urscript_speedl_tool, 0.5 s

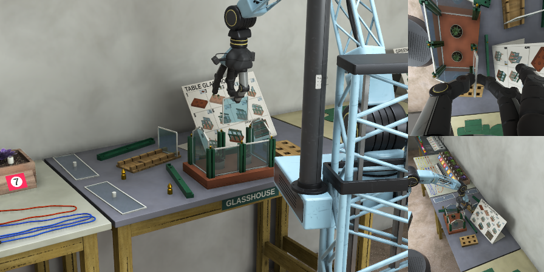R 108 538 2128, -4 100 7, -46 -8 88, 0, tips 0 -12 175, 30 94 177, 0 9 177, -30 94 176. Base. Camera 792, 0 31 95, 100 1 0

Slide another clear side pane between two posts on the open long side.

speedl(in_tool([-0.004, -0.005, 0.018, 0.00, 0.00, 0.03]), a=5)
rq_move(255)
set_thumb([0.000, 0.000, 0.000])
set_index([0.000, 0.000, 0.000])
set_middle([0.000, 0.000, 0.000])
set_ring([0.000, 0.000, 0.000])
set_base([0.000, 0.000, 0.000])
